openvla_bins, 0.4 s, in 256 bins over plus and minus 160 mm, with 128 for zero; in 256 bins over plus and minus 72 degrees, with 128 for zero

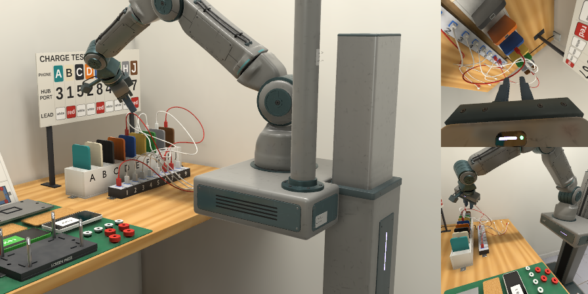R -287 -130 1863, 32 63 71, -45 -56 69, 21. Base. Camera 503, 0 -98 -20

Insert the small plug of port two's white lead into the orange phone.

196 118 130 144 162 172 49 128 128 128
